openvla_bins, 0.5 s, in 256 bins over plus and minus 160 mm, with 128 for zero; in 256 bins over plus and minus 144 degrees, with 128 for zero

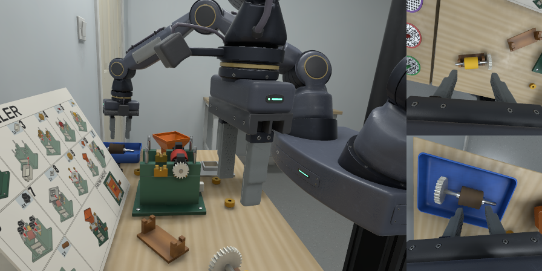R -288 -1 910, -12 96 26, 88 -2 48, 39. L 41 54 317, -6 96 27, -31 -28 91, 60. Base. Camera 345, 6 -96 -27

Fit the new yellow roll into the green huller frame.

151 126 120 130 111 123 66 148 197 148 128 121 126 139 128 128 128
